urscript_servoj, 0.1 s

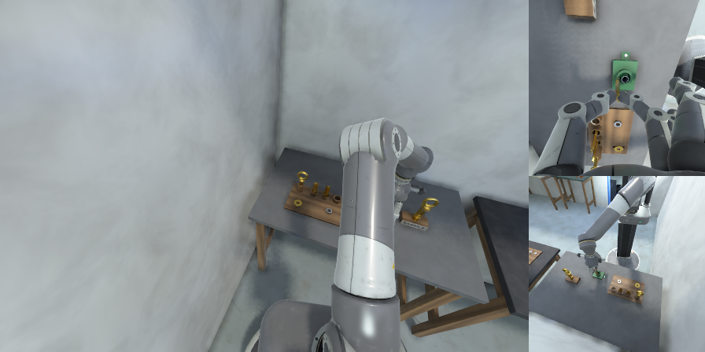R joints -4 55 -44 89 26 65 123, 615 -262 146, 0 0 -100, -97 25 0, 0, tips 0 -12 176, 30 95 176, 0 10 178, -30 107 171. Torso joints 837. Base. Camera 19 167 906, 68 9 -73, 13 -99 0
servoj([-0.0736, 0.9566, -0.7749, 1.5452, 0.4590, 1.1307, 2.1445])
rq_move(255)
set_thumb([0.000, -0.012, 0.176])
set_index([0.030, 0.095, 0.176])
set_middle([0.000, 0.010, 0.178])
set_ring([-0.030, 0.107, 0.171])
set_torso([0.837])
set_base([0.000, 0.000, 0.0000])

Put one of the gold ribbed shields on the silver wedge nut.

servoj([-0.0811, 0.9547, -0.7804, 1.5583, 0.4668, 1.1202, 2.1555])
set_thumb([0.000, -0.005, 0.173])
set_index([0.030, 0.096, 0.176])
set_middle([0.000, 0.000, 0.173])
set_ring([-0.030, 0.109, 0.170])
set_base([0.000, 0.000, -0.0001])
